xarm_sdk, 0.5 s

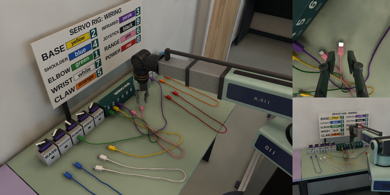R 271 -634 858, 0 0 -100, -92 39 0, 28. Base. Camera 752 72 1608, -44 -62 -65, -82 58 1
arm.set_servo_cartesian([270.6, -634.3, 858.3, -179.9, 0.1, -113.2])
arm.set_gripper_position(247)
base.move(0.0, 0.0, 0.0)

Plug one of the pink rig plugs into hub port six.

arm.set_servo_cartesian([276.8, -626.3, 817.9, -179.9, 0.1, -118.1])
base.move(-0.2, -0.1, 0.0)
